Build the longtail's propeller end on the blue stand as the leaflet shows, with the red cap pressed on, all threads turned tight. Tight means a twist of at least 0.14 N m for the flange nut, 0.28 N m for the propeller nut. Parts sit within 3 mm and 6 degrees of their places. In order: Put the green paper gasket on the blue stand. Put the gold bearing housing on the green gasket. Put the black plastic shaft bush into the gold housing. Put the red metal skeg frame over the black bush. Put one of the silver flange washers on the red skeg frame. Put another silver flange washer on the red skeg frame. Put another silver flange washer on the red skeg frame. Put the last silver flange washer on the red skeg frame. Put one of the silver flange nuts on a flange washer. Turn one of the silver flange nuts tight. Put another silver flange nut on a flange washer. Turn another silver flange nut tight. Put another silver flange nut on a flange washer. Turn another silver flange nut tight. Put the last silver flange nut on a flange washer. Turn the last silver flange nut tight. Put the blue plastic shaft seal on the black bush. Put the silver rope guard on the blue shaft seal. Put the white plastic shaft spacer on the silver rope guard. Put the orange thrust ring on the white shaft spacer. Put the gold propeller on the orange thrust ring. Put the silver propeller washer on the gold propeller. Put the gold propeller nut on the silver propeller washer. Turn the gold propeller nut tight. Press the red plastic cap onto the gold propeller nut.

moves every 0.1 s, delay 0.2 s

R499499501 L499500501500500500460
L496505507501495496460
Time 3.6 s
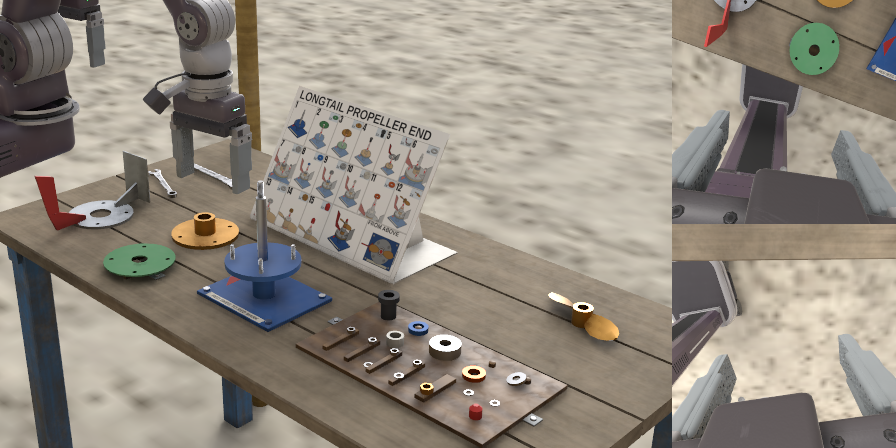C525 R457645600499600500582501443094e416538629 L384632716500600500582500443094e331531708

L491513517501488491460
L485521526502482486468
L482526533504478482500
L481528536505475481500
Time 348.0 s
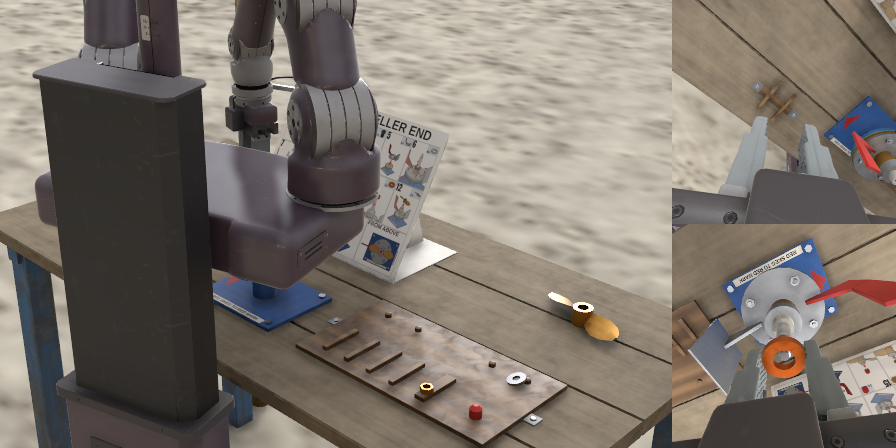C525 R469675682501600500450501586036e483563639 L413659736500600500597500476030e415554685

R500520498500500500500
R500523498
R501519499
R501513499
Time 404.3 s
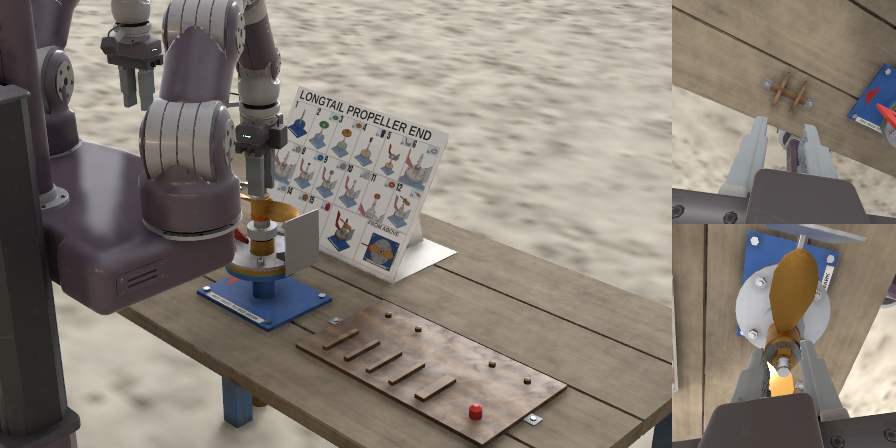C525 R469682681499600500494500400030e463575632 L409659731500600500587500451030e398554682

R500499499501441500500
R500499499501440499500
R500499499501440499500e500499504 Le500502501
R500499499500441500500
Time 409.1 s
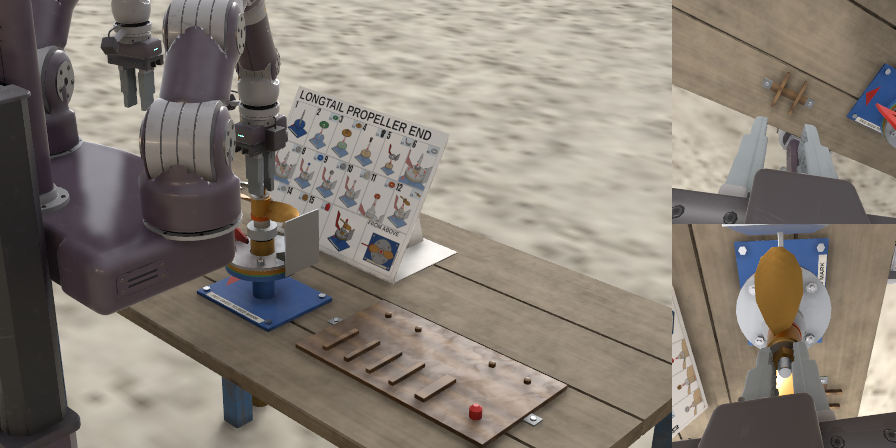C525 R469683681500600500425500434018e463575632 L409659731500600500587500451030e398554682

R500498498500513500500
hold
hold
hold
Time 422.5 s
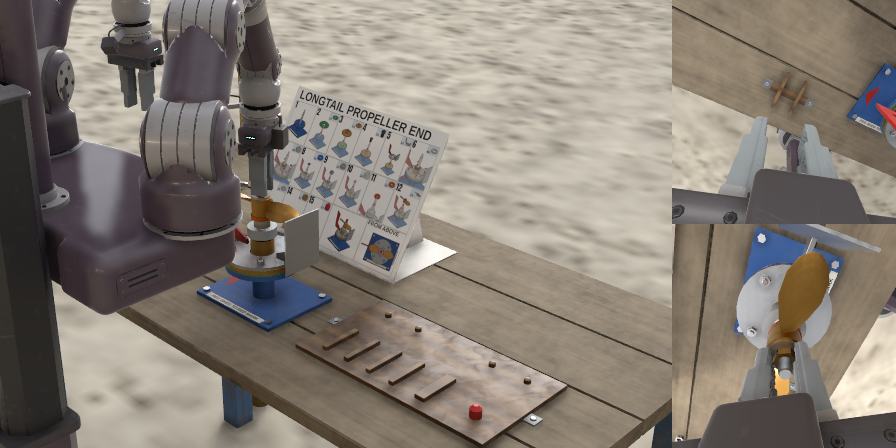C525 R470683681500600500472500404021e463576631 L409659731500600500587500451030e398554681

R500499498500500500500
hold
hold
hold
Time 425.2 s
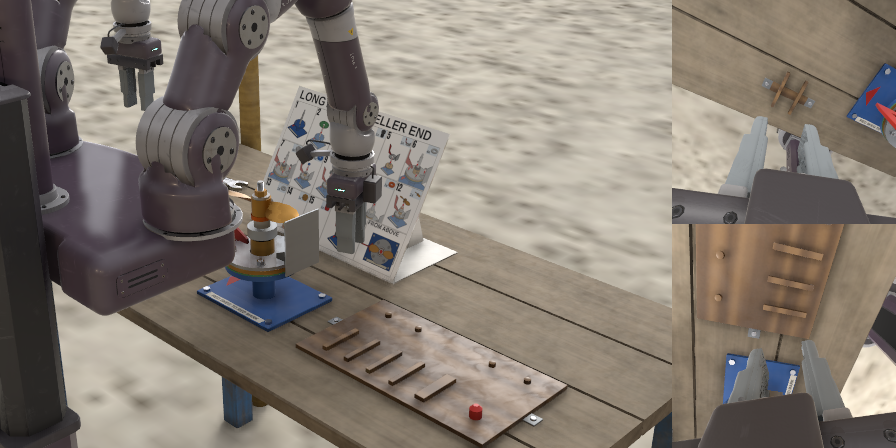C525 R514692630499600500461500408033e493569610 L409659731500600500587500451030e398554681

R538527455499503499500
R537527455499503499500
R537527455500503499500
R537527455500504499500
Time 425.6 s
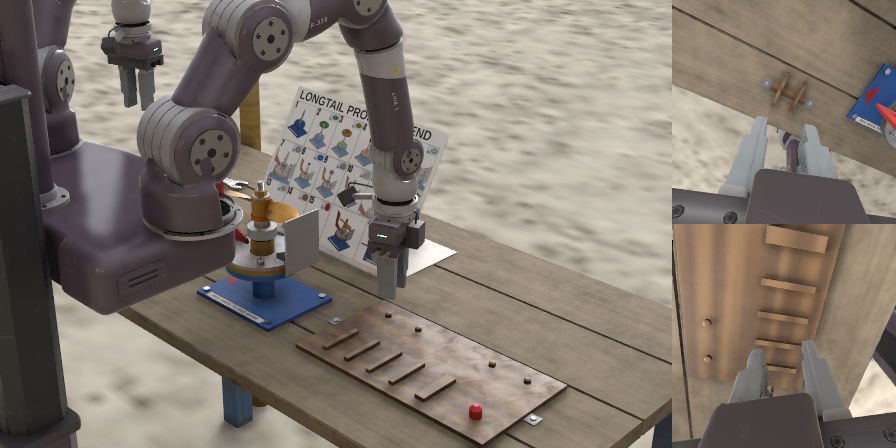C525 R529703612499600500457500410033e509578602 L409659731500600500587500451030e398554681

R537528455499504499500
R537528456499503499500
R536527457499503499500
R532524461
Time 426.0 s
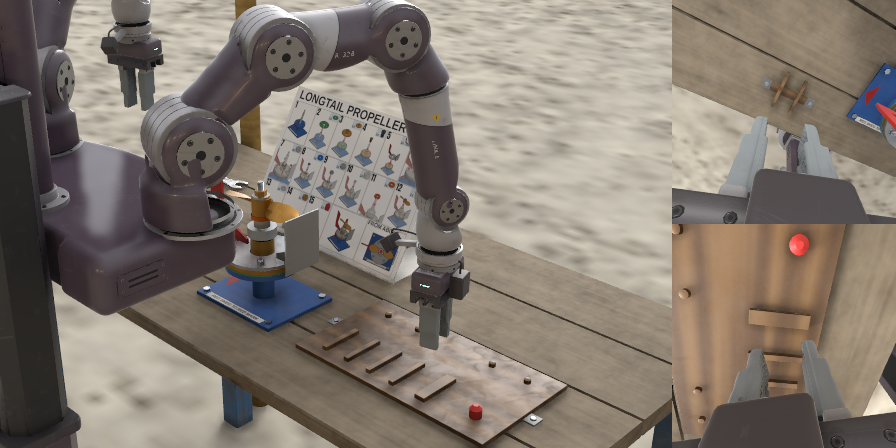C525 R543714596499600501453500412033e522590589 L409659731500600500587500451030e398554681

R526519468500502499500
R515511481
R505504492
R500500498499500499500
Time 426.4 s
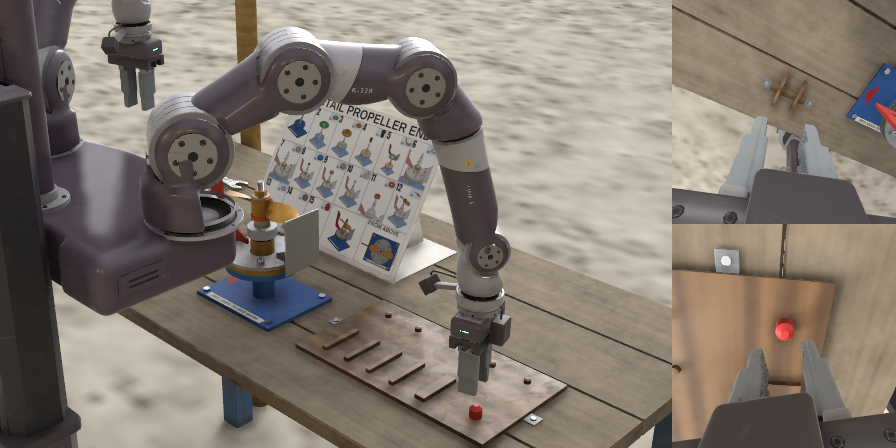C525 R554722584499600501450500413033e528599579 L409659731500600500587500451030e398554681

R499499500
hold
R499501500
R499510500
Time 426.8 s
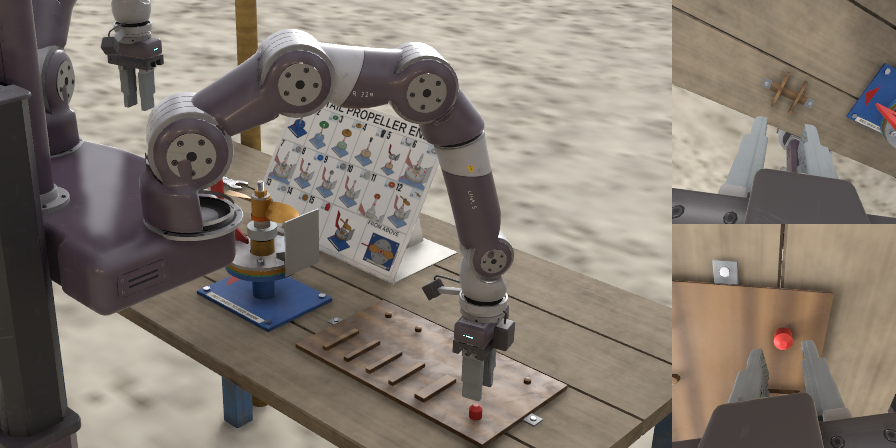C525 R554722584500600500450500413033e528600579 L409659731500600500587500451030e398554681

R499518500500500499500
R499520500
R500517500
R499510499
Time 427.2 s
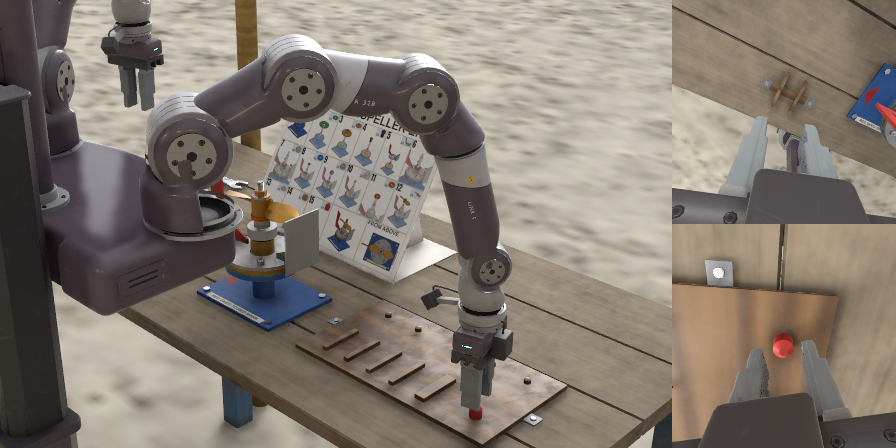C525 R554728584500600500450500413033e529606579 L409659731500600500587500451030e398554681

R499503499
hold
hold
hold
hold
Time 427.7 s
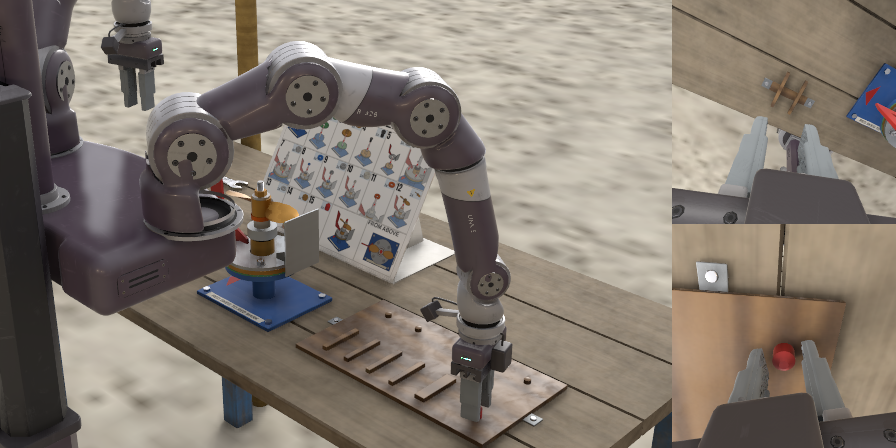C525 R554731584500600500450500413033e529608579 L409659731500600500587500451030e398554681

R499499501
hold
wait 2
R500499499500500500468
hold
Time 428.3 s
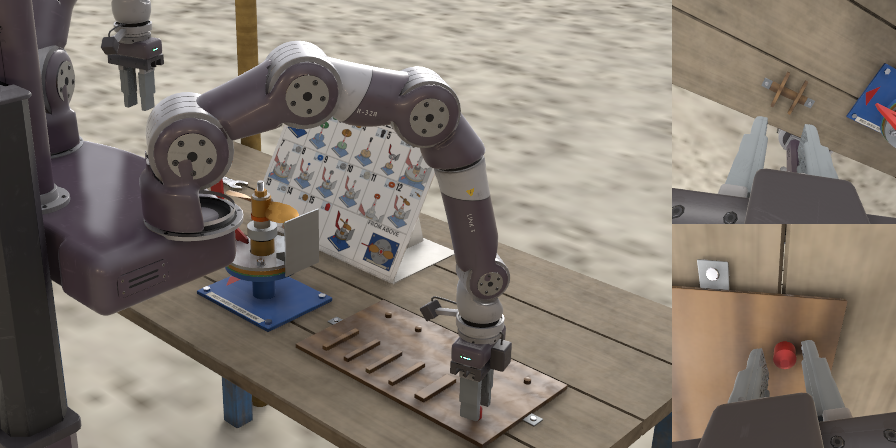C525 R554731584500600500450500413033e529608580 L409659731500600500587500451030e398554681

hold
hold
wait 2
R497487502
R493474507
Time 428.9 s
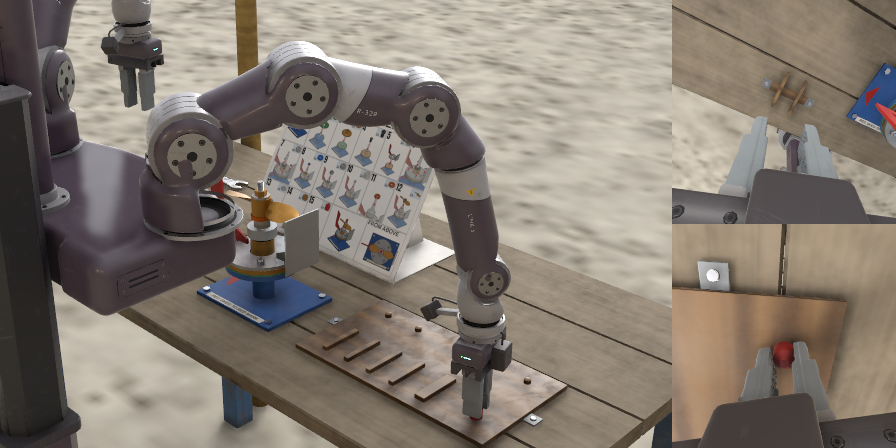C525 R554731584500600500450500413019e529608580 L409659731500600500587500451030e398554681

R481468521
R468469535
R461471544
R460472545
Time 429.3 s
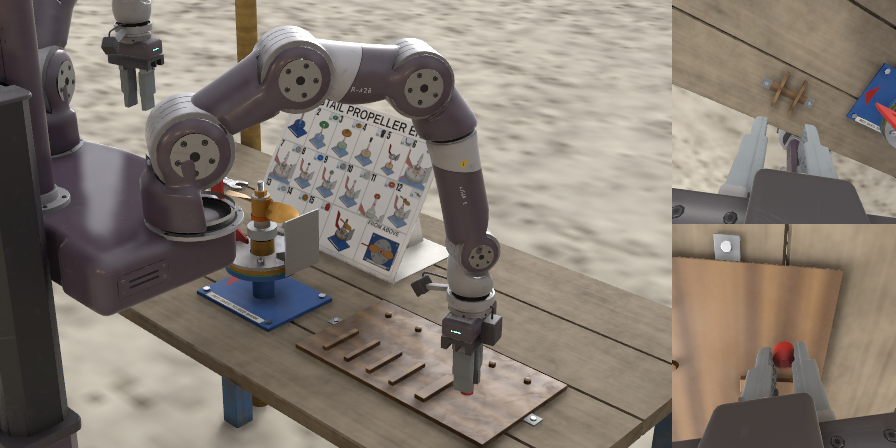C525 R547720592501600500450500413019e524596586 L409659731500600500587500451030e398554681

R460472545
R461472544
R461471545501500501500
R460471545
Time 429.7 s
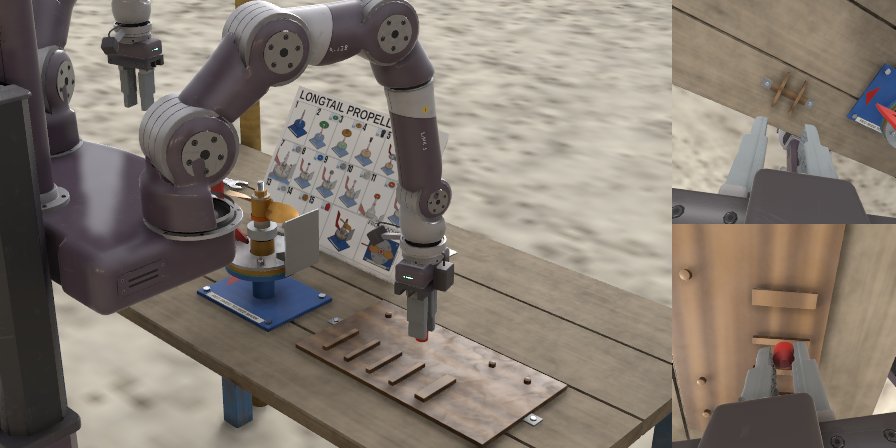C525 R529706614501600499450500413019e512583601 L409659731500600500587500451030e398554681

R460472545
R460473545
R460473545
R459474545
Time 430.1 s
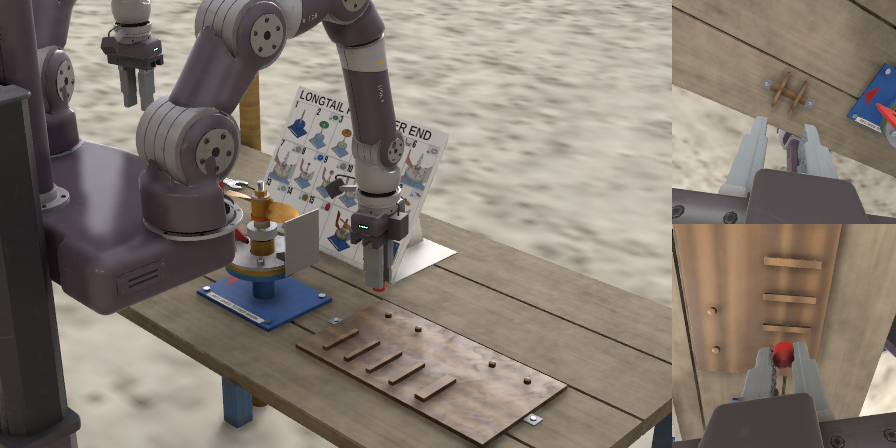C525 R515696631502600499450500413019e496573612 L409659731500600500587500451030e398554681

R459474545
R460474545
R460474546
R459476545
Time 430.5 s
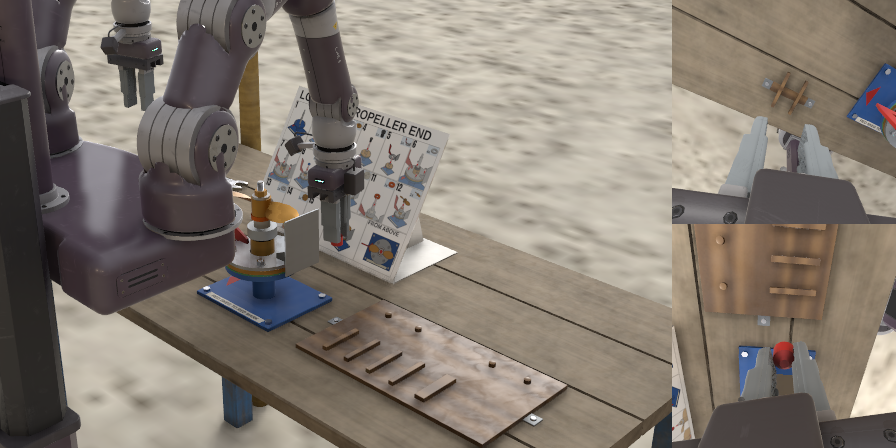C525 R496684652502600499450500413019e481567618 L409659731500600500587500451030e398554681

R459477545
R460477545
R464480540
R471484533
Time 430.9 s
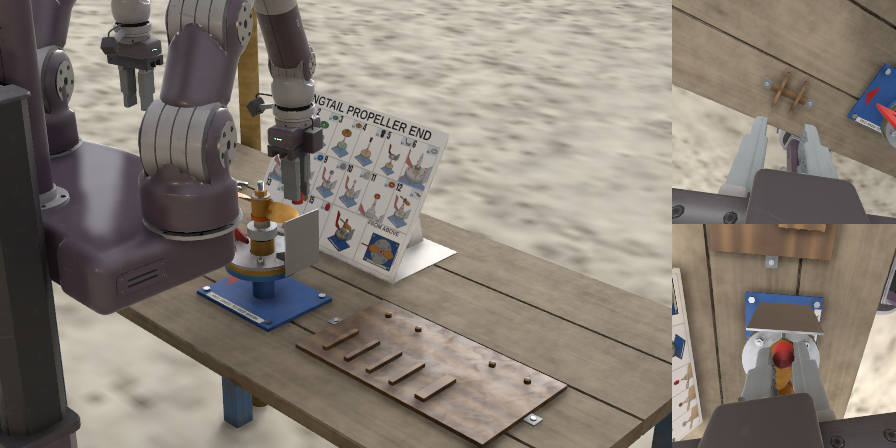C525 R481676669502600499450500413019e469567624 L409659731500600500587500451030e398554681

R483490519501500501500
hold
hold
hold
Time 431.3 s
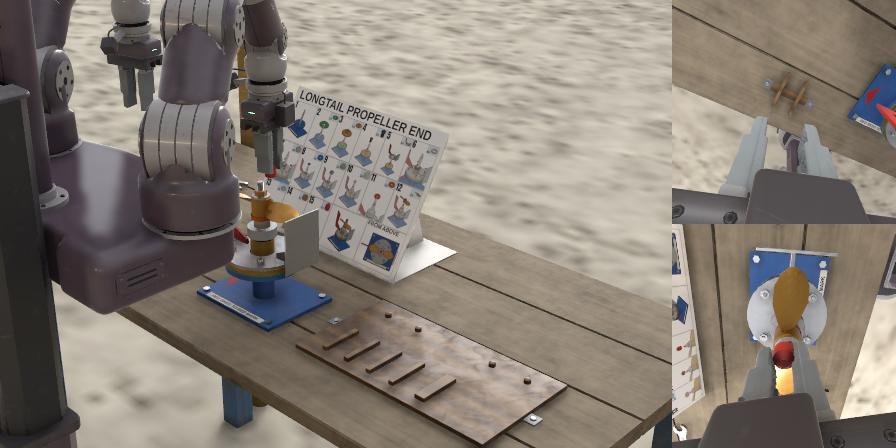C525 R474671679501600500450500413019e464568626 L409659731500600500587500451030e398554681

hold
R499499499
R494500502
R486503506499500500500
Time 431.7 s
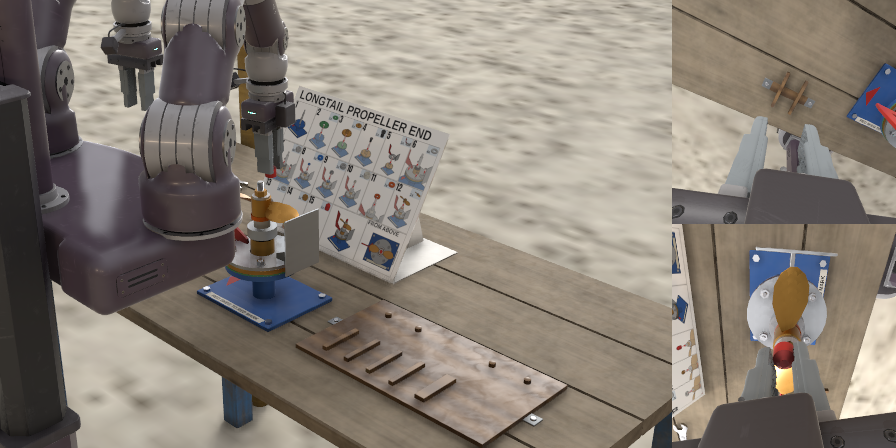C525 R474671679501600500450500413019e464568626 L409659731500600500587500451030e398554681

R485506506
R492506503
R498507500
R501508499
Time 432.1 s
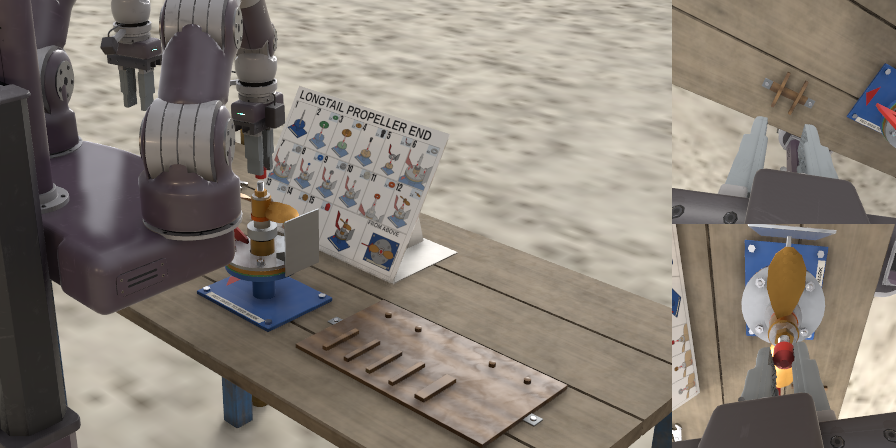C525 R469674681501600499450499413019e462571629 L409659731500600500587500451030e398554681

R501506498
R500504498
hold
hold
